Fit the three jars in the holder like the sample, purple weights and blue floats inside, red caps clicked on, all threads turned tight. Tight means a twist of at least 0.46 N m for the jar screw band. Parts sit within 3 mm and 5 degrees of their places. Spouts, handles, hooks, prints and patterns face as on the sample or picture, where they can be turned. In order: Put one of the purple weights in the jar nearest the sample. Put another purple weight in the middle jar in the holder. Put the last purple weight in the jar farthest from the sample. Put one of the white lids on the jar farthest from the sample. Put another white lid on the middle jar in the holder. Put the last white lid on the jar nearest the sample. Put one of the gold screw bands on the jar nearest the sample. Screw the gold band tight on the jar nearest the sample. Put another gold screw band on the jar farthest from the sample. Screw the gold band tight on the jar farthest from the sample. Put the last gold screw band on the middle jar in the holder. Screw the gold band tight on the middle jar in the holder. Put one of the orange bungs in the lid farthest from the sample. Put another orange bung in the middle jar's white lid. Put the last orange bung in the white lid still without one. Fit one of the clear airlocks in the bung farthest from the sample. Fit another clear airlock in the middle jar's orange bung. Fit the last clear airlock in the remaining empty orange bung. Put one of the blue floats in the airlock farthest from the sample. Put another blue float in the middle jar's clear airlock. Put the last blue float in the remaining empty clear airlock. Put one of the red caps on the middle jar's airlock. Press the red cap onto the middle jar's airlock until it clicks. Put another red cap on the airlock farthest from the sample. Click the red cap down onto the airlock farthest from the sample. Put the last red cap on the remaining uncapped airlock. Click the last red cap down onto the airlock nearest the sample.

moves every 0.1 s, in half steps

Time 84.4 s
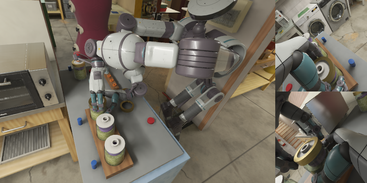C540 R464648382449535422416499554079t522508653i534608655m509607654e488573498 L463631379500600500473500596080t522493653i534393654m509393655e550547350

L502500499500598500500
L501500497501600502500t502464496i499519499m500516498e576494439
L501502497501598502500t501464496
L501502497501598502500e585512436
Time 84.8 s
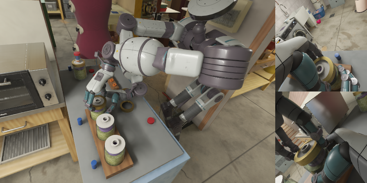C540 R464648382449535422416499554079t522508653i534608655m509607654e488573498 L463631379500600500552500585078t522492653i534394654m509394655e565546338

Rt501528498m500488498 L501502497503600501500
L502502499503596501500e586528440
L501502497503590501500
L501502497503586501500e562528462
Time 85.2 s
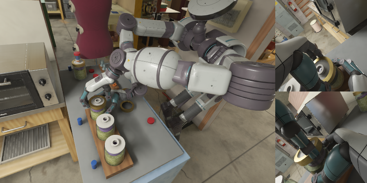C540 R464648382449535422416499554079t521508653i534608655m509607654e488573499 L463631379500600499595500531078t522492653i534394655m509394655e581551327

L501502497503576501500
L501502497503568501500
L499502498503564501500e522522485
L499502498502562499500
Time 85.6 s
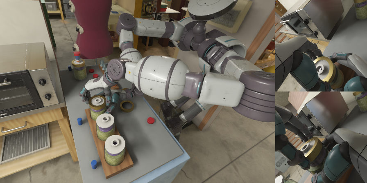C540 R464648382449535422416499555079t521508653i534608655m509607654e488573499 L463631379499600499598501481078t522492653i534394655m509393655e589556322

L499502498502560499500
L499502498504560499500e498558488
L499502498502562499500
L499502498502564499500
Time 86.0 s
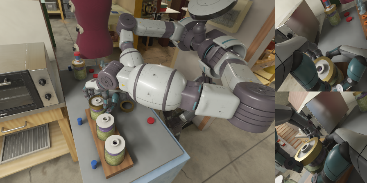C540 R464648382449535422416499555079t521508653i534608655m509607654e488573498 L463631379499600499580501439078t522492653i534394655m509394655e588565320

L500502500502566499500
L500502500501572497500e453532516
L499502498501580497500
L497500499502568499500e440520527
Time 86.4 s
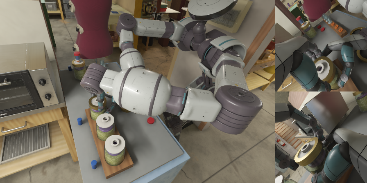C540 R464648382449535422416499555079t521508653i534608655m509607654e488573498 L463632379498600500537501407078t522492653i534394655m509394655e579573324

L498500501502536499500
L500500500
hold
hold
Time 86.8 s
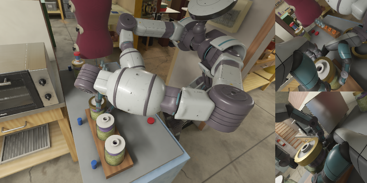C540 R464648382449535422416499555079t521508653i534608655m509608654e488573499 L463631379499600501528501404078t522492653i534394655m509394655e575574325

L500500500500496500500t500480499i499511500m500509499
L500500500500494500500t500498500i500501500m500501500
Lt500501500i500499500m500499500
L500500500500498500500
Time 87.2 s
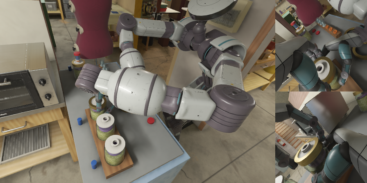C540 R464648382449535421416499554079t521508653i534608655m509608654e488573499 L463631379499600500530501405082t521495653i535392655m509392655e575573325

Lt501500500i500499500m500499500
Li500499500
Lt500503500i500495500m500496500
L500500500500494500500t500507500i499492500m500493500
L500500500500464500500t500508500m500493500
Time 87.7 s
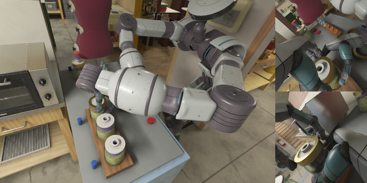C540 R464648382449535421416499554079t521508653i534608655m509607654e488573499 L463632379499600500536500407093t522499653i534386655m509386655e576573325

Re500500500 L500500500500434500500t500504500e552476478
L501498497500424500500t499500500
L502498499501428502500t500498500
L501500502501432502500e535464491
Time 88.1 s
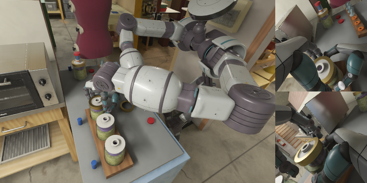C540 R464648382449535421416499554079t521508653i534608655m509607654e488573499 L463632379500600500578500438097t521501653i534384655m509384655e586568321

L500500500501436502500
L500498500501438502500e516456503
L500500500501438502500e510468503
L501498502498438501500e498500501
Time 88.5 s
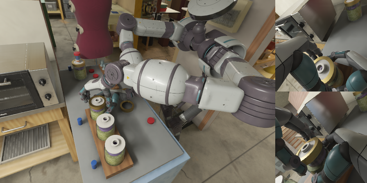C540 R464648382449535421416499554079t521508653i534608655m509607654e488573499 L463631379500600501598500480096t521501653i534384655m509384655e589560321

L500500500498434501500
L499500498498430501500
L498500501498426501500
L499500503498420501500
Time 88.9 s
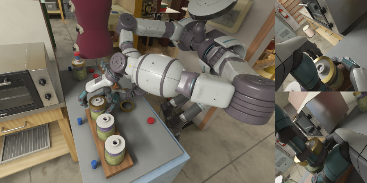C540 R464648382449535421416499554079t521508653i534608655m509608654e488573499 L463632379500600501597500525096t521501653i534384655m509384655e585560323

L498500501498410501500
L500498500497402499500e417474551
L499500503497396499500
L499498503497392499500e400482570
